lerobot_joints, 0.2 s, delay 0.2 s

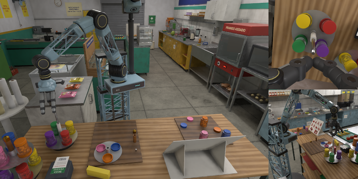R joints 49 24 -21 101 10 57 -61, 324 -581 350, 0 0 -100, 97 -23 0, 0, tips 0 -12 176, 30 117 163, 0 7 178, -30 115 164. Torso joints 649. Base. Camera 1375 -521 899, -79 42 -45, 47 88 0
{"j1.pos": 49.1, "j2.pos": 23.5, "j3.pos": -21.1, "j4.pos": 101.0, "j5.pos": 10.0, "j6.pos": 57.4, "j7.pos": -60.6, "grip.pos": 0, "thumb_x.pos": 0.0, "thumb_y.pos": -12.2, "thumb_z.pos": 175.8, "index_x.pos": 30.3, "index_y.pos": 117.1, "index_z.pos": 163.5, "middle_x.pos": 0.0, "middle_y.pos": 7.2, "middle_z.pos": 178.0, "ring_x.pos": -30.3, "ring_y.pos": 114.9, "ring_z.pos": 164.4, "t1.pos": 648.9, "forward.pos": 0.0, "left.pos": 0.0, "turn_left.pos": 0.0}

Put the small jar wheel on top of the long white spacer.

{"j1.pos": 47.3, "j2.pos": 23.5, "j3.pos": -20.7, "j4.pos": 103.0, "j5.pos": 9.9, "j6.pos": 55.4, "j7.pos": -58.7, "grip.pos": 18, "thumb_x.pos": 0.0, "thumb_y.pos": -28.6, "thumb_z.pos": 175.8, "index_x.pos": 30.3, "index_y.pos": 123.7, "index_z.pos": 158.4, "middle_x.pos": 0.0, "middle_y.pos": 29.0, "middle_z.pos": 178.5, "ring_x.pos": -30.3, "ring_y.pos": 122.4, "ring_z.pos": 158.8, "t1.pos": 648.8, "forward.pos": 0.0, "left.pos": 0.0, "turn_left.pos": 0.0}
